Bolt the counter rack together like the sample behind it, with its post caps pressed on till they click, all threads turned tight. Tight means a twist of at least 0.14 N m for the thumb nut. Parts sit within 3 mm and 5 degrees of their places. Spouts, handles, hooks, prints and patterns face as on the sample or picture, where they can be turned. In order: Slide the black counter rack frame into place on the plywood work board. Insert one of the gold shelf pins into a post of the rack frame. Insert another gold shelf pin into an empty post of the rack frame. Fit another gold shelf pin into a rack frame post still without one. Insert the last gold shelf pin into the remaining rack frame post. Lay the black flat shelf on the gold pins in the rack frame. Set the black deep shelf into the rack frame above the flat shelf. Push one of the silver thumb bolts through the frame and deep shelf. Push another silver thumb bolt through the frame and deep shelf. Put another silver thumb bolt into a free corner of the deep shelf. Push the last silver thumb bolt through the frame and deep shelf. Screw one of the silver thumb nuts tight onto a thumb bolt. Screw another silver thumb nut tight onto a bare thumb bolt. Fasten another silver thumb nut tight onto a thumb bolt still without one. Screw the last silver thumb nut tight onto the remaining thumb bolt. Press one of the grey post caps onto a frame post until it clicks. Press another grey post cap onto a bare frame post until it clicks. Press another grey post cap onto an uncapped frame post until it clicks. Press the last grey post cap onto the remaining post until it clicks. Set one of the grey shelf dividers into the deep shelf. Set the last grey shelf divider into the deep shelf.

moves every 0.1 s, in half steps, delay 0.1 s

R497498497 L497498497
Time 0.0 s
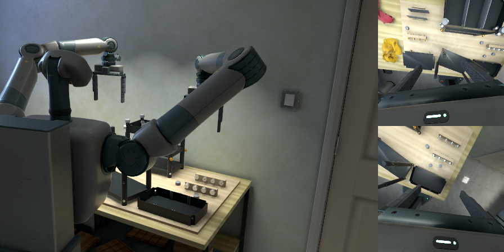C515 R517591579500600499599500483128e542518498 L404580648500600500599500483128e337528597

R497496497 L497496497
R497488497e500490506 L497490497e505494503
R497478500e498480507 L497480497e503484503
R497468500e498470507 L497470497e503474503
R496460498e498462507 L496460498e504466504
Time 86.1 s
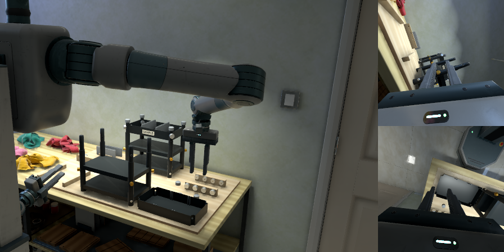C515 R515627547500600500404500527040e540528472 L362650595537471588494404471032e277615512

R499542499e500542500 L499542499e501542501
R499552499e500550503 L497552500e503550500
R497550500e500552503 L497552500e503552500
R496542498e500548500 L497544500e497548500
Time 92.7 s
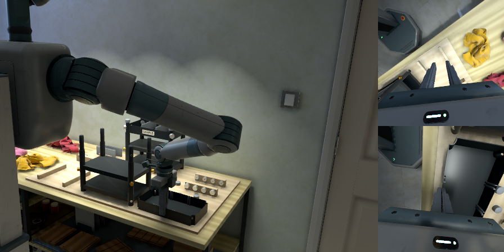C515 R482676553500600500544500590001e531571495 L325627635500600500436500577032e251570595

R500460500
R503448495
R512430489
R521414484
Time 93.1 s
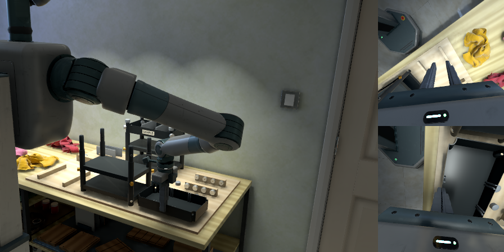C515 R482671552499600498544502590001e532568494 L325627635500600500436500577032e251570595

R528404483
R528400486
R527398492
R524398497e514444477
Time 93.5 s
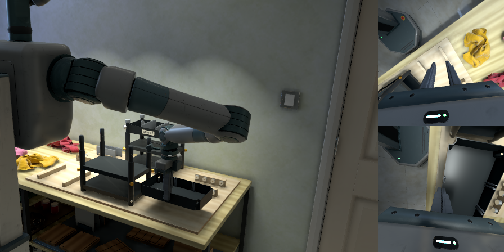C515 R486655550499600499544501590001e536559488 L325627635500600500436500577032e251570595

R521398500e511446482
R518398505e509448489
R514396512
R508398517
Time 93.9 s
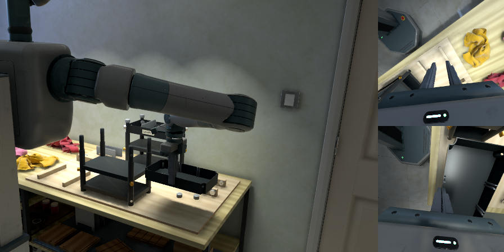C515 R490638550499600499544502590001e538549484 L325627635500600500436500577032e251570595

R503398524
R493402531
R482404537
R471412542
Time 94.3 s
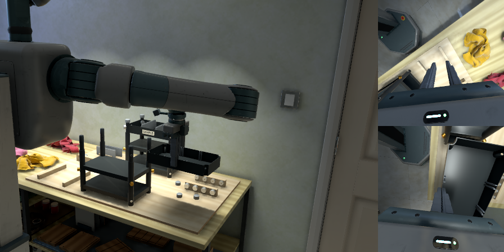C515 R491621554499600499544502590001e539543486 L326627635500600500436500577032e251570595

R461420549
R448430552e488470583
R436440555501498499500e485474591
R426450553e479480597
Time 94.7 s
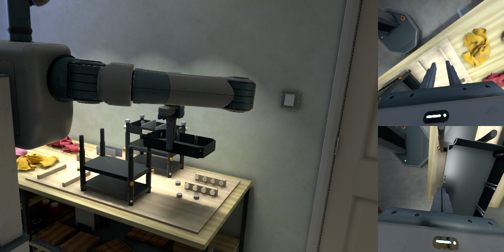C515 R485607562499600498545502590001e538538497 L326627635500600500436500577032e251570595

R421462550e473484599
R417470548e469484600
R413478546 L499498496e503506503
R410484543
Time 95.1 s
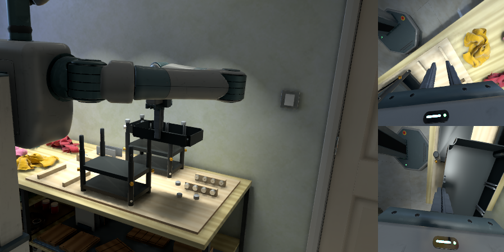C515 R471600572500600498544502590001e533534515 L325627635500600500436500577032e251570595

R407488540504498499500
R406498536
R406500533
R405504532
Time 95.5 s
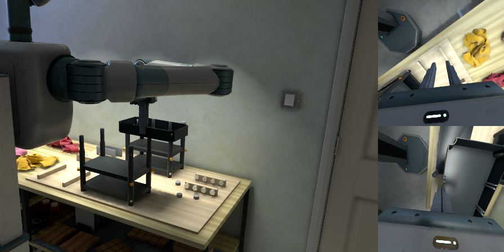C515 R455599579500600498543502590001e524533532 L325627635500600500436500577032e250570595

R404506527
R404510525503498500500
R404512522
R404514519
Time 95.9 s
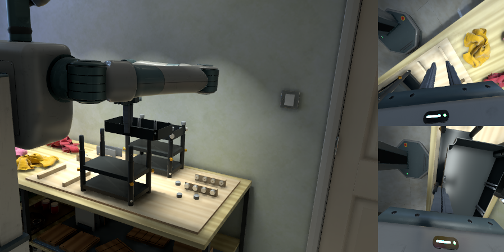C515 R437600584500600498543502590001e513534548 L325627635500600500436500577032e250570595

R404516516
R412516512
R423516507
R445512504
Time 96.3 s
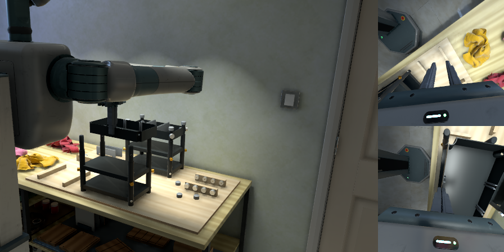C515 R420604588500600498543502590001e500537560 L325627635500600500436500577032e250570595

R470504500503498500500
hold
hold
R503496497504500499500
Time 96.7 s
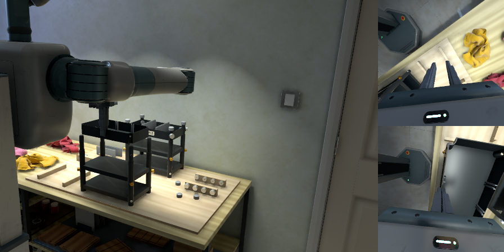C515 R413606588500600498542502591001e494539564 L325627635500600500436500577032e251570595

hold
R500496497504500499500
R500494497
hold
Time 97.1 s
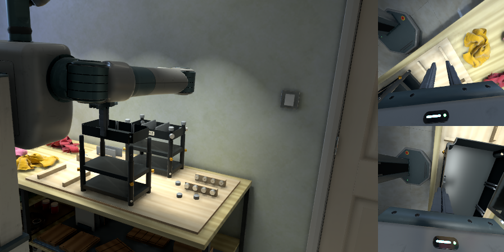C515 R413606588500600499542501591001e494539564 L325627635500600500436500577032e250570595

R503496497
R503502500504500499500
R503506500506500497500
R503508500
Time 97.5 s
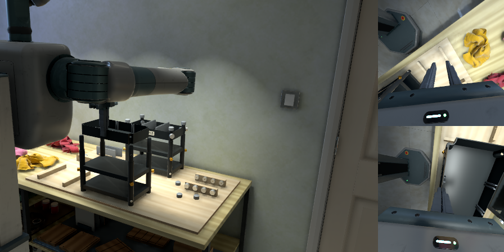C515 R413607588500600500542500591001e494539564 L325627635500600500436500577032e250570595

R501508499
R501510499
R500510497
R500508497
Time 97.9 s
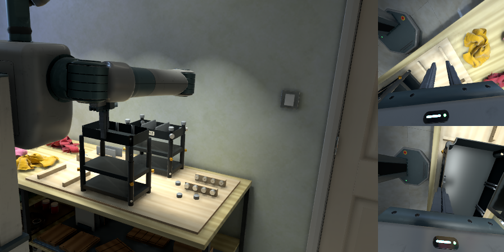C515 R413609589500600501542499591001e494541564 L325627635500600500436500577032e250570595

R500508497
R501508499
R501508499
R501508499
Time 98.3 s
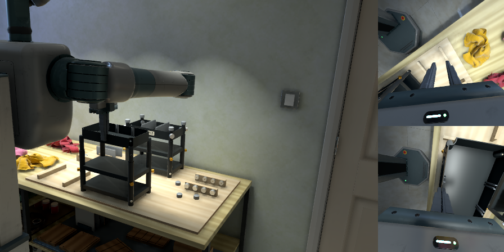C515 R413611589500600500542499591001e494542564 L325627635500600500436500577032e250570595

R502508496
R502508496
R502508496
R501508499
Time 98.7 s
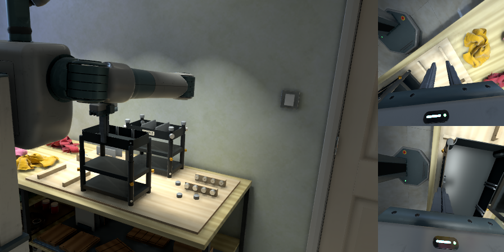C515 R413614589500600500542499591001e494544564 L325627635500600500436500577032e250570595

R501508499
R501508499
R500508497
R500508497
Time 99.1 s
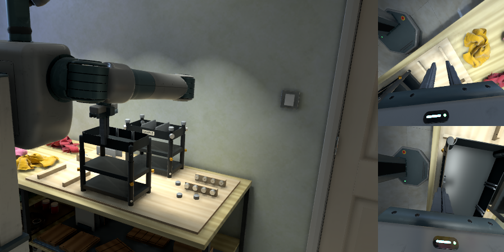C515 R413616589500600501542499591001e494546563 L325627635500600500436500577032e250570595

R500508497
R501508499
R501508499
R501508499
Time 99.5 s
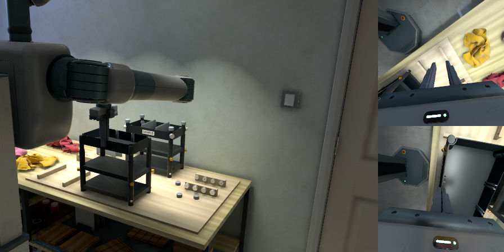C515 R413618589500600500542500591001e494547563 L325627635500600500436500577032e250570595

R503508497
R502508496
R500508497
R500508497
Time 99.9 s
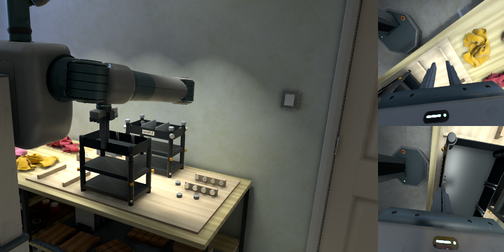C515 R413621589500600501542499591001e494549563 L325627635500600500436500577032e250570595

R501508499
R501508499
R501508499
R500508497
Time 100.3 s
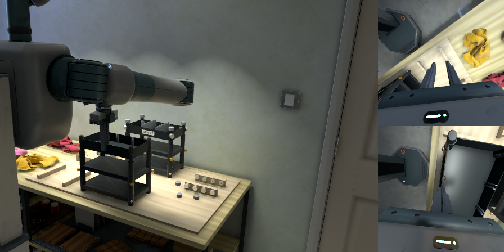C515 R413623589500600500542500591001e494550563 L325627635500600500436500577032e250570595

R500508497
R500506497
hold
hold
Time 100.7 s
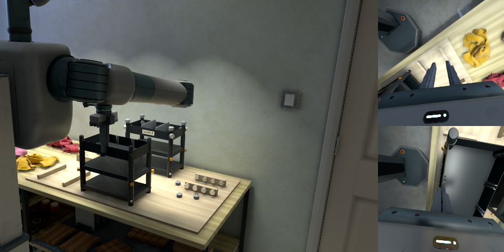C515 R413625589500600500542499591001e493552563 L325627635500600500436500577032e250570595

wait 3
R503496497
R504496496
hold
R503496497
hold
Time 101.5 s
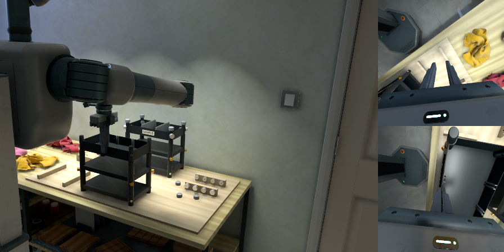C515 R413625589500600500542499591001e494552562 L325627635500600500436500577032e250570595

hold
R503498497500500500517
hold
hold
hold
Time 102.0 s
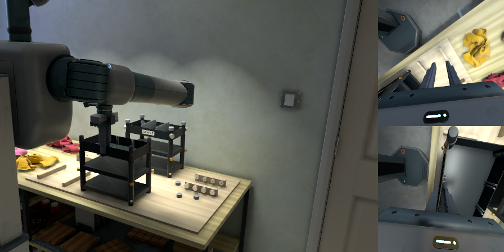C515 R414625589500600500542500591018e494552562 L325627635500600500436500577032e250570595

R500496497
R500482497
R500466497
R500450497
R504440496503504500500
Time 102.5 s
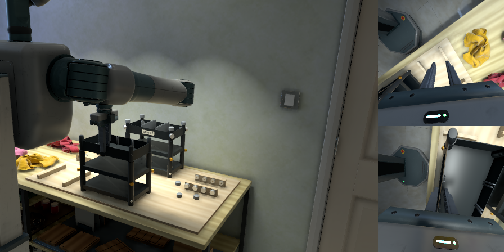C515 R414623589500600500542500591018e494550562 L325627635500600500436500577032e251570595

R519438491503512500500e520452493
R543438488506524497500e535454479
R582442483509540498500
R613450482513552496500
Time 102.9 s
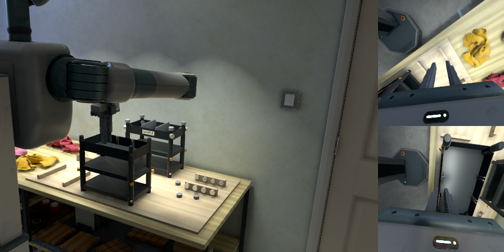C515 R416612588501600502548498588018e497543561 L325627635500600500436500577032e251570595

R638464483516560497500
R649482490517564498500
R652504498517566501500
R648524509518564502500
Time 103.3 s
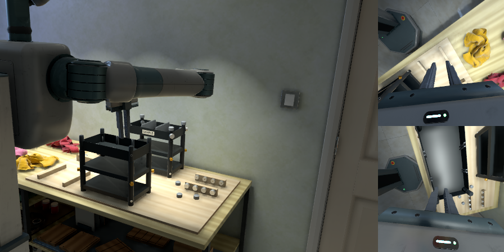C515 R439606586504599511574490566018e514539546 L325627635500600500436500577032e251570595

R643544519518562502500
R637560524518560502516e549540402
R630576531520558504500e537546413
R621586536520554504500e524550430
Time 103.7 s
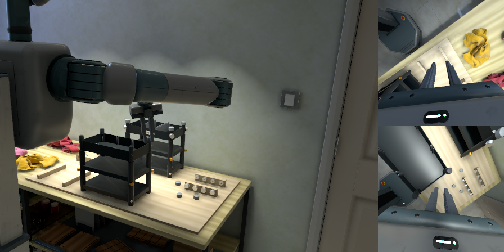C515 R464612590508598519594487531030e527544527 L325627635500600500436500577032e250570595

R608598540520550504500e514556444
R598606543518548505500e505560458
R588614547519544507500e496566471
R579618550518542508500e488568484
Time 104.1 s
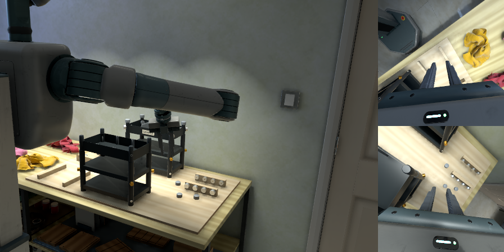C515 R484629598512596526599488498034e530553516 L325627635500600500436500577032e250570595

R571622552517538507500e480572496
R562624551517534507500e473574508
R551624551515530505500e468574515
R540614545514528506500e465570518
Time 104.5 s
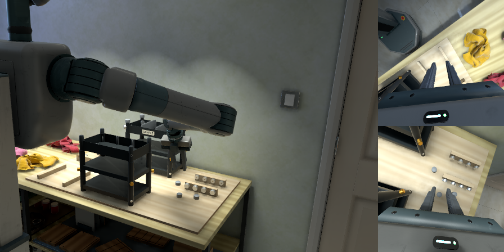C515 R498651607515594532596494473034e528565514 L325627635500600500436500577032e250570595

R524588535512522505500e469556517
R513558523508516503500
R504528513507508502500
R500510506
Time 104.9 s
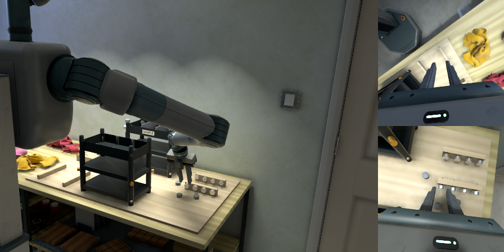C515 R504668613516592535591499459034e523575516 L325627635500600500436500577032e250570595

hold
hold
hold
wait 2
R497496500
